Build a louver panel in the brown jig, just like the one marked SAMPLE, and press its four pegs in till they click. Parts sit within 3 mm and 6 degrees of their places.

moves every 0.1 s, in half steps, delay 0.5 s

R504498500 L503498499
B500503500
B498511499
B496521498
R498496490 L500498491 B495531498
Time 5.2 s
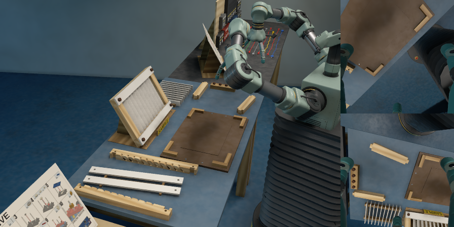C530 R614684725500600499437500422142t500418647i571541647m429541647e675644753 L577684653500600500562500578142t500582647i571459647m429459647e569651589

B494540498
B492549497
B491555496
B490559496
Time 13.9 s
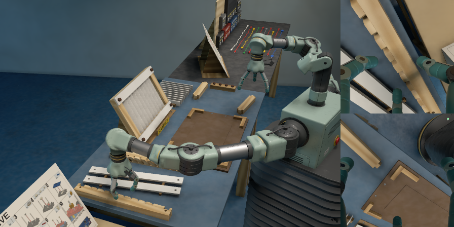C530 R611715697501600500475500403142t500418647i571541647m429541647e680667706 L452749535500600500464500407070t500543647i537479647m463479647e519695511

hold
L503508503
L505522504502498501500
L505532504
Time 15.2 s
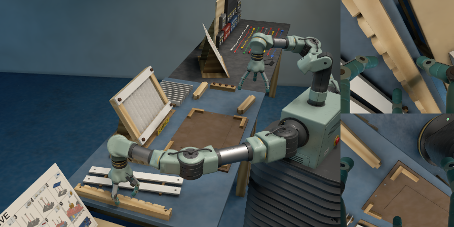C530 R611715697501600500475500403142t500418647i571541647m429541647e680666706 L453758535500600500465500406070t500543647i537479647m463479647e519700510

Lt500495500
Lt500495500i495503500m505503500
Lt500495500i495503500m505503500
Lt500499500i495503500m505503500
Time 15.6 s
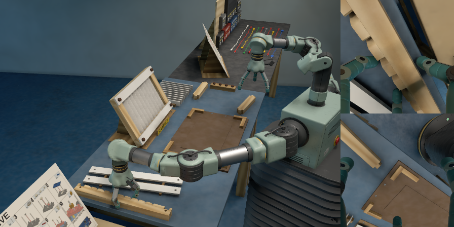C530 R611715697501600500475500403142t500418647i571541647m429541647e680666706 L453762535500600500465500406070t500543647i537479647m463479647e519702510

Li495503500m505503500
Lt500501500i495503500m505503500
Li495503500m505503500
Li495503500m505503500
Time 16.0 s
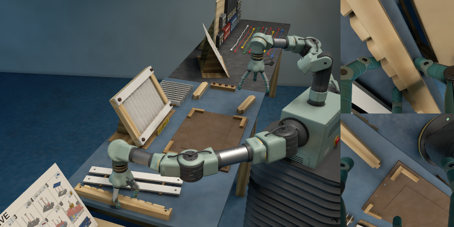C530 R611715697501600500475500403142t500418647i571541647m429541647e680666706 L453762535500600500465500406061t500539647i533481647m467481647e519702510

Li499501500m505503500
L503496499m505504500
Lm506504499
Lm506504499
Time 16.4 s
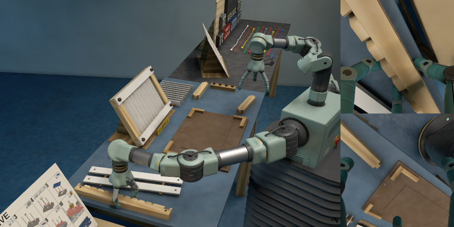C530 R611715697501600500475500403142t500418647i571541647m429541647e680666706 L453762535500600500465500406052t500539647i527484647m472484647e519702510

Lm506504499
Lm506505499
hold
Lm506505499
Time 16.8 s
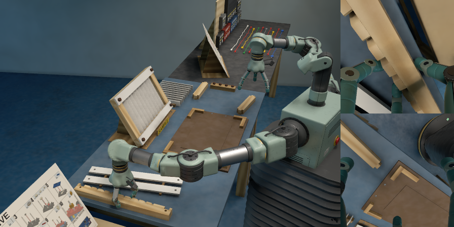C530 R611715697501600500475500403142t500418647i571541647m429541647e680666706 L453762535500600500465500406048t500540647i526485647m477486648e519702510

Lm506505499
Lm506505499
Lt500497499i497502499m502503498
Lt500493498i493504497m505506496
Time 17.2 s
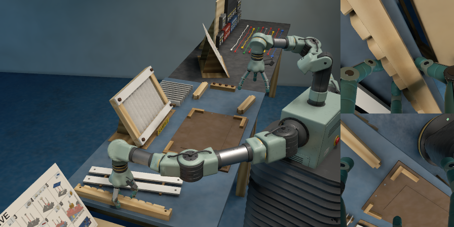C530 R611715697501600500475500403142t500418647i571541647m429541647e680666706 L453762535500600500465500406046t500540647i526485647m481487648e519702510

Lt500491498i491505497m507507495
L503492499m507508496
L503472499i497503499
L504448502t500493499i499503500
L504424502i501502500m504509497
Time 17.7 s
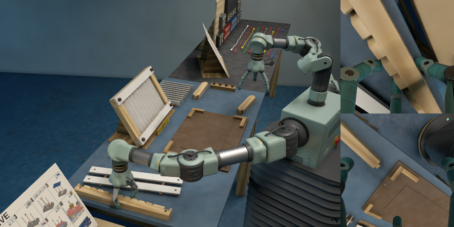C530 R611715697501600500475500403142t500418647i571541647m429541647e680666706 L453762535500600501465500406043t500540647i525485647m485488648e519702510

L505412502500502500500
L517414512500506500500
L530424526500512500500m502509497
L556442551500520500500
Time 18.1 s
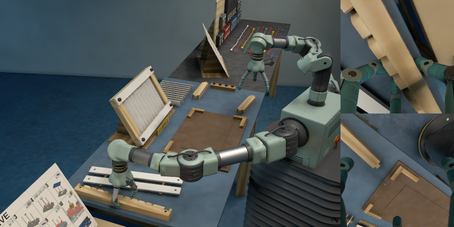C530 R611715697501600500475500403142t500418647i571541647m429541647e680666706 L453761535500600500465500406037t500540647i519488645m487489646e519701510

L579458573498530499500
L598468590498536499500
L607472598498540499500
L612474602501540498500t500491498i501502500m503509497
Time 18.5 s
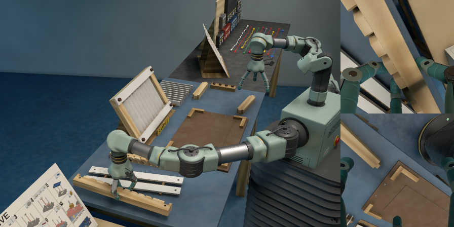C530 R611715697501600500475500403142t500418647i571541647m429541647e680666706 L453750535500600501464501407038t500541647i519488645m487489646e519696509

L614476603501542498500
L613476605501542498500
L610478606501544498500
L606480611499544497500
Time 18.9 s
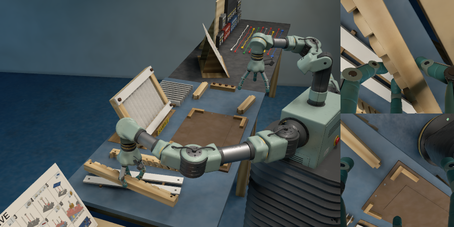C530 R611714697501600500475500403142t500418647i571541647m429541647e680666706 L465742547500600500449500414038t500541647i520488645m486490646e521693504

L600482615498546499500i502503500
L596486619500546500500
L590490623500546500500
L584494627501546498500
